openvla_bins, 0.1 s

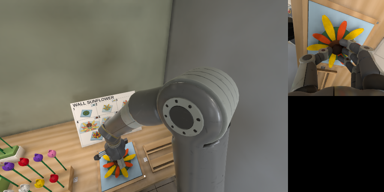R -145 354 675, -3 77 63, -55 -55 63, 29, tips 0 -23 175, 30 18 176, 0 29 178, -30 17 176. Base. Camera 752, 0 -80 -60

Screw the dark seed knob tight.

128 128 128 128 156 149 24 128 128 128 128 128 128 128 128 128 128 128 128 128 128 128
